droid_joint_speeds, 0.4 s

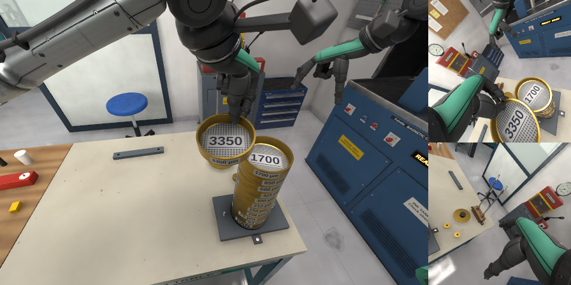R joints 56 62 -16 96 80 -92 -10, 514 -366 1108, -1 -1 -100, 87 48 -1, 96, tips 15 -12 123, 24 105 124, 6 106 125, -10 40 66, -21 39 60. L joints 97 15 -66 108 70 -88 48, 402 -115 1133, 0 -1 -100, -75 67 -1, 0, tips 15 -39 124, 23 -52 125, 6 -52 125, -10 -43 56, -22 -42 51. Torso joints 262. Base. Camera 132 -16 1322, 72 -15 -67, -18 -98 2

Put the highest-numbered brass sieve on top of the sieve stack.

[0.00, 0.00, 0.00, 0.01, 0.00, 0.00, 0.01, 0.00, 0.000, 0.000, 0.000, 0.000, 0.000, 0.000, 0.000, 0.000, 0.000, 0.000, 0.000, 0.000, 0.000, 0.000, 0.000, 0.11, -0.57, -0.08, -0.53, -0.09, 0.09, -0.06, 1.00, 0.000, 0.000, 0.000, 0.000, 0.000, 0.000, 0.000, 0.000, 0.000, 0.000, 0.000, 0.000, 0.000, 0.000, 0.000, 0.000, 0.000, 0.000, 0.000]
